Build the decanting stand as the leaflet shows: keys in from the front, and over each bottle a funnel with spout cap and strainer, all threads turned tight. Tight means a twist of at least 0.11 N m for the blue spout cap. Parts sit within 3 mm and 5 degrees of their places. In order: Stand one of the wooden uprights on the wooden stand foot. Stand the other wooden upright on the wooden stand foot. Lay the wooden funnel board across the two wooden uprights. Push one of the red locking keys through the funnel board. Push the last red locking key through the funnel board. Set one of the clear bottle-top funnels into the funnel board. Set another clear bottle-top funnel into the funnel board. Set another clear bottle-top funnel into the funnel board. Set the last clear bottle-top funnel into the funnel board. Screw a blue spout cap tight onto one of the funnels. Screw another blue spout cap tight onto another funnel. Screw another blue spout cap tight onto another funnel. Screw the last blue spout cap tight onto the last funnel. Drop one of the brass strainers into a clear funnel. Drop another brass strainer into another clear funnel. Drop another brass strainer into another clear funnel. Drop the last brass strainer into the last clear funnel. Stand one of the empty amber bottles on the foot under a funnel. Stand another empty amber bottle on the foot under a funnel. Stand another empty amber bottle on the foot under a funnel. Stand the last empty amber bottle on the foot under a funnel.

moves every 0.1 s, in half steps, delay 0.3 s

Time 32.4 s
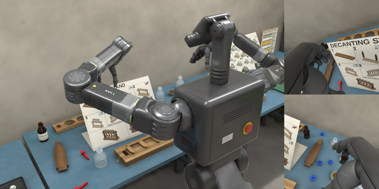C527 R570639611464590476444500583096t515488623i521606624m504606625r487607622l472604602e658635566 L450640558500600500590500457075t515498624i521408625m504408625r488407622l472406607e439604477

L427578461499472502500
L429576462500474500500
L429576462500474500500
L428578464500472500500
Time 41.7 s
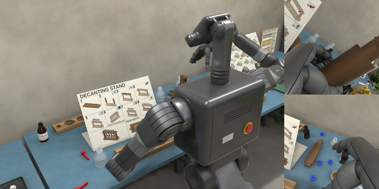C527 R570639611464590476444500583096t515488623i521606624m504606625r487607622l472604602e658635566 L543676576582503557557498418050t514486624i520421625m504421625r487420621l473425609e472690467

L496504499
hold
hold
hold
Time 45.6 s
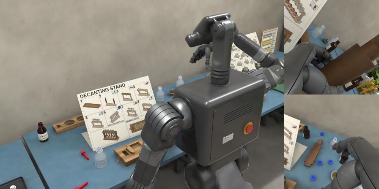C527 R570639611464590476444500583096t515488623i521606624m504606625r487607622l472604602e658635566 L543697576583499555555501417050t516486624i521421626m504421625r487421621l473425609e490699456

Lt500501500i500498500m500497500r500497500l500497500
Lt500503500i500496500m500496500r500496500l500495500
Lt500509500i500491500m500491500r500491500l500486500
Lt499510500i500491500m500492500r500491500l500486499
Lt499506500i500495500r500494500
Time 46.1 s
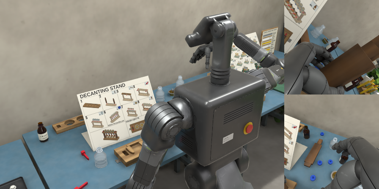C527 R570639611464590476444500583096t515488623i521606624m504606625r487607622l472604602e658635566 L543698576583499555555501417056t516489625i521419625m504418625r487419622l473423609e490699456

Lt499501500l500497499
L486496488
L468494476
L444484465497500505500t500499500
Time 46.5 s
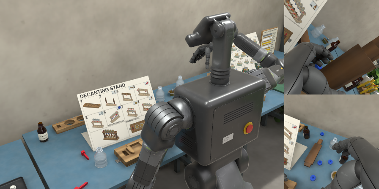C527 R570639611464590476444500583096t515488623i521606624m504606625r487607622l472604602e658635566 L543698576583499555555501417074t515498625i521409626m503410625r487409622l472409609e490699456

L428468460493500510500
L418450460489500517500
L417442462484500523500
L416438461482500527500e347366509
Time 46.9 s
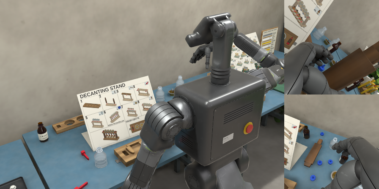C527 R570639611464590476444500583096t515488623i521606624m504606625r487607622l472604602e658635566 L537697572583501555555501417073t515497625i521409626m503409625r487409622l472408608e483698452

L416438461482500527500e368356504
L417438462482500527500
L418436460482500527500
L418434460481502528500
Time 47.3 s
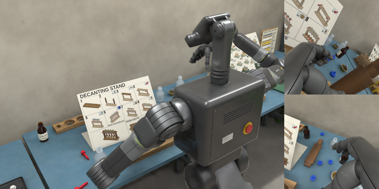C527 R570639611464590476444500583096t515488623i521606624m504606625r487607622l472604602e658635566 L520686563582519555556500417073t515497625i521409626m503409625r487409622l472408608e452678451

L420438461482502527500
L417436462482502527500
L419438463482500527500e482364455
L419434463482500527500
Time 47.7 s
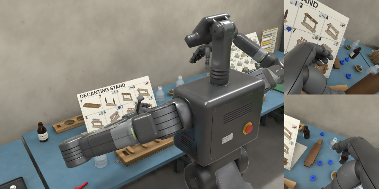C527 R570639611464590476444500583096t515488623i521606624m504606625r487607622l472604602e658635566 L504675555576541551556500417073t515497625i521410626m503409625r487409622l472408608e434648448

L421436464482500527500
L421436464481502528500
L421436464481502528500
L421438464482500527500
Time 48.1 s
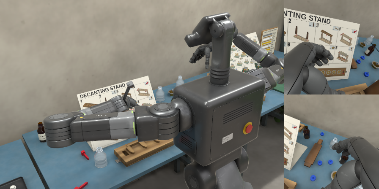C527 R570639611464590476444500583096t515488623i521606624m504606625r487607622l472604602e659635566 L486663547566560545556500417073t515497625i521410626m503409625r487409622l472408608e430621438

L421438464482500527500
R498498499 L425440465482502527500
L431446466483502525500
L444456472487500520500
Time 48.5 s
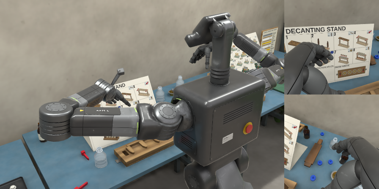C527 R570639611464590476444500583096t515488623i521606624m504606625r487607622l472604602e659635566 L469651539553577536556500417073t515497625i521410626m503409625r487409622l472408608e432608427

L458466480490500515500
L474478488493500510500
hold
L497498501
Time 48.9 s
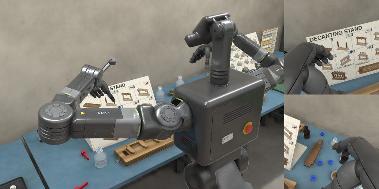C527 R570639611464590477444500583096t515488623i521606624m504606625r487607622l472604602e658635566 L455641532539588526556500417073t515497625i521410626m503409625r487409622l472408608e434606421

hold
hold
hold
hold
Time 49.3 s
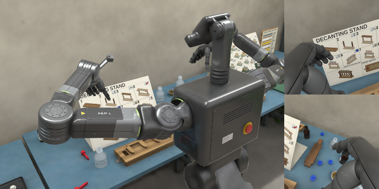C527 R570639611464590477444500583096t515488623i521606624m504606625r487607622l472604602e658635566 L451639531535591524556500417073t515497625i521410626m503409625r487409622l472408608e435605421

L500500500
hold
L500500500
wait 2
B501499502
B508495513
B519488531
B531481549
B537477559
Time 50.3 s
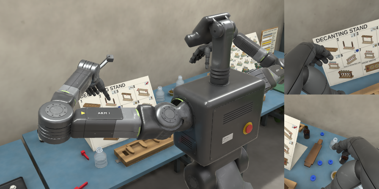C527 R570639611464590476444500583096t515488623i521606624m504606625r487607622l472604602e658635566 L451639531535591524556500417073t515497625i521410626m503409625r487409622l472408608e435605421

B540476562
B537478558
B528483545
B516489527
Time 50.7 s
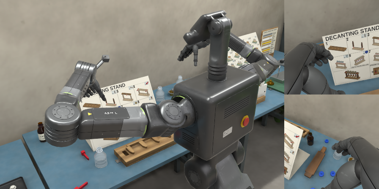C527 R552639623467590473435500576096t515488623i521606624m504606625r487607622l472604602e645635590 L444639529532591528566500425073t515497625i521410626m503409625r487409622l472408608e441605420

hold
hold
hold
hold
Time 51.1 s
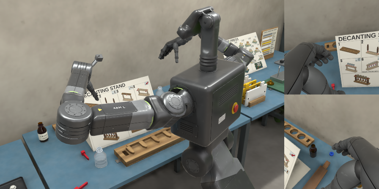C527 R530640637472590468425500566096t515488623i521606624m504606625r487607622l472604602e628635615 L436639530528591531575500434073t515497625i521410626m503409625r487409622l472408608e449605417

hold
hold
hold
hold
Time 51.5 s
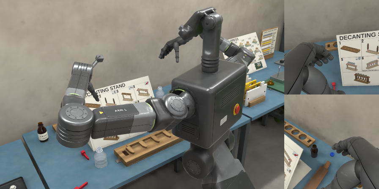C527 R531638635472591469425499566096t515488623i521606624m504606625r487607622l472604602e628635615 L437638527527591532575501434073t515497625i521410626m503409625r487409622l472408608e448605418

hold
hold
R491522502504488499500t500502501i500498501m500498500r500498500l500499501
R481546506510474499500t500507501i500493501m500492500r500492500l500495503
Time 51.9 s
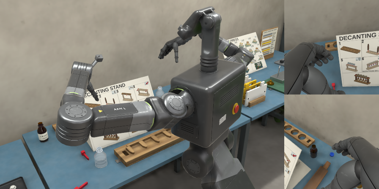C527 R531639636472590468425500566096t515488623i521606624m504606625r487607622l472604602e628635615 L437639528528591532575500434073t515497625i521410626m503409625r487409622l472408608e448605418

R475564508513466499500t500511501i500489501m500488500r500488500l500492504
R475568508513464499500t500507500i500494500m500489500r500489500l501492504
R475568508513462499500t500505500i500496500m500495500r500495500l500498501
R474568507514462498500t500506501i500497500r500498500l500497501
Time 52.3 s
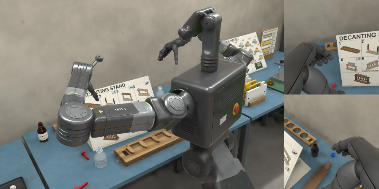C527 R529643636475592469420498560096t515491624i521602625m504604625r488604622l472603603e627637615 L437639528528591532575500434073t515497625i521410626m503409625r487409622l472408608e448605418

R474568507516462500500t500518501i500490501m500496500l500498501
R476568506516462500500t500502500i500499500m500499500
R477568507514464498500t500509500i500496500m500496500
R477566507514464498500t500492499i500503499m500501500
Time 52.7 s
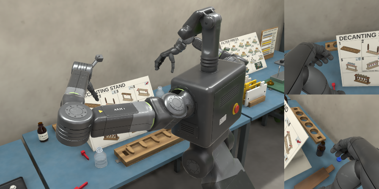C527 R525658638483594472407494536079t515500624i521594625m504594625r488594622l472596607e621645616 L437639528528591532575500434073t515497625i521410626m503409625r487409622l472408608e448605418

R476566506514462501500
R476568506514462501500i500503500
R476568506514462498500
R477568507514462498500
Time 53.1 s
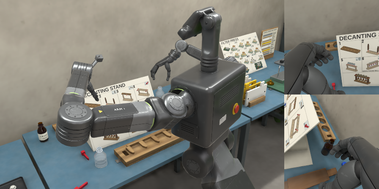C527 R520672640491597478401493509066t515509625i521589626m504591625r488593622l472594607e612652616 L437639528528591532575500434073t515497625i521410626m503409625r487409622l472408608e448605418

R477566507516462500500
R477566507516464500500
R477568504516462500500
R478566506513464499500
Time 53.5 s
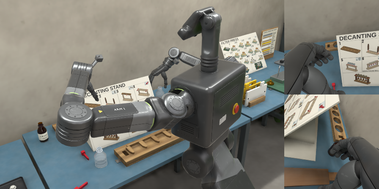C527 R515687642497599486402494481075t515502624i521593626m504592625r488593622l472594607e602657616 L437639528528591532575500434073t515497625i521410626m503409625r487409622l472408608e448605418

R480558504513468499500
R484546503510474499500
R491526502507484499500
hold
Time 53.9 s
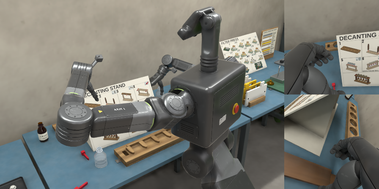C527 R510702644500600495411497455075t515502624i521592626m504592625r488593622l472594607e592661615 L437639528528591532575500434073t515497625i521410626m503409625r487409622l472408608e448605418

R503498500
hold
hold
hold
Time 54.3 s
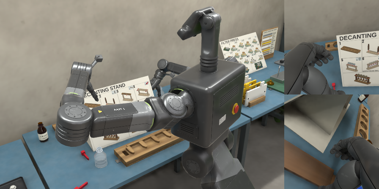C527 R507708645501600500417501444075t515502624i521592626m504592625r488593622l472594607e586661614 L436639528528591532575500434073t515497625i521410626m503409625r487409622l472408608e448605418

hold
R501498501
hold
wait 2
R501516499
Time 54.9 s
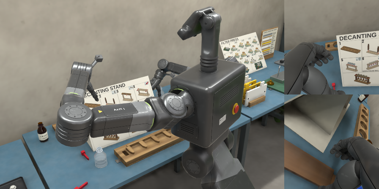C527 R508708645501600500417501445075t515502624i521592626m504592625r488593622l472594607e586661614 L436639528528591532575500434073t515497625i521410626m503409625r487409622l472408608e448605418

R503536497500500503500
R503550497
R503550497
R501542499
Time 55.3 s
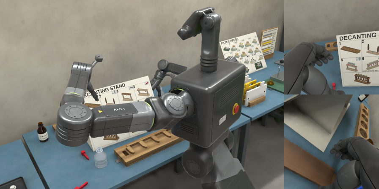C527 R508710645500600500417500444075t515502624i521592626m504592625r488593622l472594607e586662614 L437639528528591532575500434073t515497625i521410626m503409625r487409622l472408608e448605418

R501534499
R500516500
hold
hold
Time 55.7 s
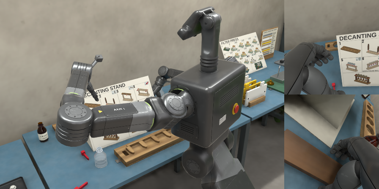C527 R508720645499600500417499445075t515502624i521592626m504592625r488593622l472594607e584665612 L436639528528591532575500434073t515497625i521410626m503409625r487409622l472408608e448605418

Rt500504500i500498500m500497500r500497500l500497501
Rt500506500i500496500m500495500r500495500l500496502
R501498499t500506500i500496500m500495500r500495500
Rt500505500i500496500m500495500r500495500l500493501
Rt500505500i500496500m500495500r500495500l500496500
Rt500505500i500496500m500495500r500495500l500499499
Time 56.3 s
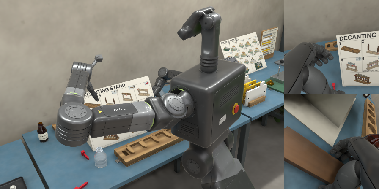C527 R508722645499600500417499445070t515505624i521591626m504590625r488591622l472592608e584666611 L436639528528591532575500434073t515497625i521410626m503409625r487409622l472408608e448605418

Rt500505500i500496500m500495500r500495500l500502498
Rt500504500i500495500m500495500r500495500l499503498
Rt500504500i500495500m500495500r500495500l499503498
Rt500499500i500495500m500501500r500495500l499504498
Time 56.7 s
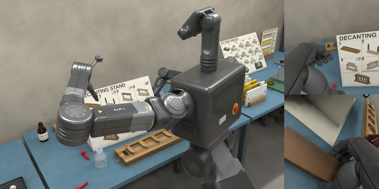C527 R508722645499600500417499445059t515511624i521585626m504583625r488584622l473583611e584666611 L436639528528591532575500434073t515497625i521410626m503409625r487409622l472408608e448605418

Ri500495500m500501500r500501500l499508498
Rt500507500i500498500m500498500r500499500
Rt501521498i500493499m500493499r500498500
Rt502533493i500486498m500490498r500496499l500501500
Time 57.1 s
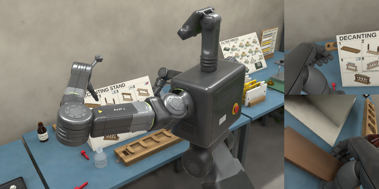C527 R508722645499600500417499445054t515512624i521580626m504580626r488580622l473582611e584666611 L436639528528591532575500434073t515497625i521410626m503409625r487409622l472408608e448605418

R501494499t502534492i500483497m500490498r500495499
R501472499t502534491i499481496m500488497
R501446499
R501418501t501533491
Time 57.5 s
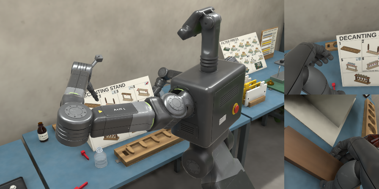C527 R508722645499600500417499445051t516514625i521580626m504580626r487580622l472590609e584666611 L437639528528591532575500434073t515497625i521410626m503409625r487409622l472408608e448605418

R501400499i500481497e516464521
R501388499
R501384499
R501384499
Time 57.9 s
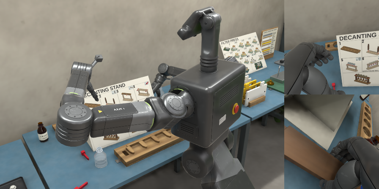C527 R508713645499600500417499445050t516515624i520580625m503579625r487579621l473589609e586663613 L436639528528591532575500434073t515497625i521410626m503409625r487409622l472408608e448605418

R501386499
R501384499
R501386499
R501386499t499533492
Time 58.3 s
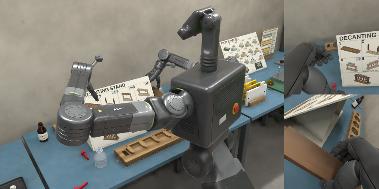C527 R508690645499600500417500445050t516515624i520580625m503579625r487579621l473589609e588655617 L437639528528591532575500434073t515497625i521410626m503409625r487409622l472408608e448605418

R501386499
R500390497
R500398497
R501418499
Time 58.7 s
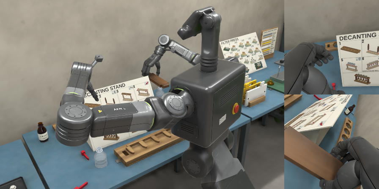C527 R508667645499600500417499445050t516515624i520580625m503579625r487579621l473589609e585646621 L437639528528591532575500434073t515497625i521410626m503409625r487409622l472408608e448605418

R501442499
R501468499
hold
hold
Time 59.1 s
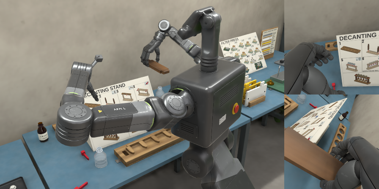C527 R508647645499600500417499445050t515514625i520579625m503579625r487579621l473589609e580637623 L436639528528591532575500434073t515497625i521410626m503409625r487409622l472408608e448605418

hold
B499502499
B497506494
B493513487
B489521480
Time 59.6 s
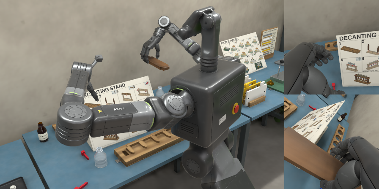C527 R508643645499600500417500445050t515514625i520579625m503579625r487579621l473589609e579634623 L436639528528591532575500434073t515497625i521410626m503409625r487409622l472408608e448605418

B485529474
B482536468
B479541462
B476546457
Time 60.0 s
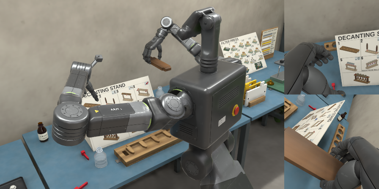C527 R511643642499600499415499447050t515514625i520579625m503579625r487579621l473589609e582634617 L437639528529591531573500432073t515497625i521410626m503409625r487409622l472408608e445605416

B474552452
B473556449
B471560445
B469563442
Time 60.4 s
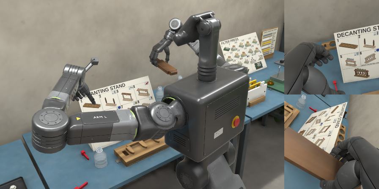C527 R522643627499600500410499457050t515514625i520579625m503579625r487579621l473589609e589634595 L435639521532591528565500424073t515497625i521410626m503409625r487409622l472408608e431605410

B468566440
B468567439
B468568438
B468566439
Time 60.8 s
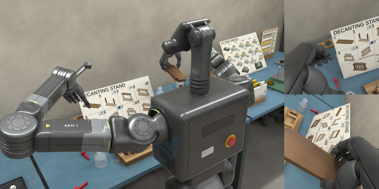C527 R534643605499600500404499471050t515514625i520579625m503579625r487579621l473589609e596634563 L432639514536591522553500415073t515497625i521410626m503409625r487409622l472408608e411605405

B469564441
B469563442
B471560445
B472557448
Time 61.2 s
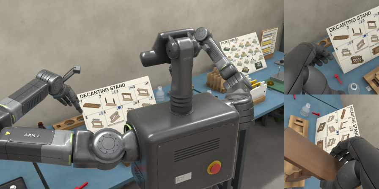C527 R544643577499600500401499489050t515514625i520579625m503579625r487579621l473589609e597634526 L427639506539591516537500407073t515497625i521410626m503409625r487409622l472408608e387605403

B474552452
B477546458
B479541463
B483534468
